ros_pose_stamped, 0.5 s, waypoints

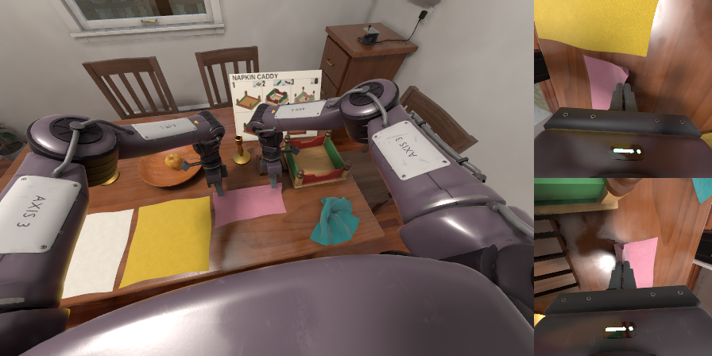R 493 -120 51, -34 0 -94, -94 1 34, 2. L 499 93 51, -34 0 -94, 94 -1 -34, 2. Base. Head -12 56. Camera 127 -15 665, 54 -12 -83, -21 -98 0
right_pose: {position: {x: 0.4928, y: -0.1195, z: 0.0507}, orientation: {x: 0.692, y: -0.700, z: -0.124, w: 0.122}}
right_gripper: {position: 0.0020}
left_pose: {position: {x: 0.4990, y: 0.0932, z: 0.0510}, orientation: {x: -0.700, y: -0.693, z: 0.123, w: 0.124}}
left_gripper: {position: 0.0020}
base: {forward: 0.0000, left: 0.0000, turn_left: 0.000}
head: {pan: -0.208, tilt: 0.976}

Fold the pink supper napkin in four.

right_pose: {position: {x: 0.5172, y: -0.1208, z: 0.0250}, orientation: {x: 0.686, y: -0.697, z: -0.149, w: 0.150}}
right_gripper: {position: 0.0000}
left_pose: {position: {x: 0.5217, y: 0.0934, z: 0.0272}, orientation: {x: -0.694, y: -0.689, z: 0.145, w: 0.151}}
left_gripper: {position: 0.0000}
base: {forward: 0.0001, left: -0.0002, turn_left: 0.000}
